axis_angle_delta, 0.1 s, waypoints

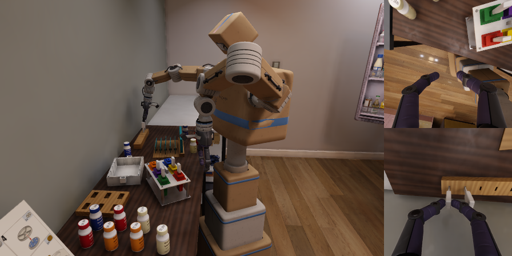R 355 -716 111, 20 -9 -98, 37 93 0, 8, tips 0 -12 146, 0 13 147. L 279 235 221, 0 0 -100, -9 -100 0, 34, tips 0 26 146, 0 -25 146. Base. Camera 596 1013 683, -31 -89 -35, -94 33 -1

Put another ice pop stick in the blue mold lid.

right position: 0.0 0.1 4.8; gripper: 0.0; thumb: 0.0 1.3 -0.7; index: 0.0 -1.9 -1.0
left position: 0.0 -0.1 0.0; rotation: 0.11 0.83 -0.55 0.7; gripper: 3.4; thumb: 0.0 0.0 0.0; index: 0.0 0.1 -0.1
base: 0.0 0.0 0.0
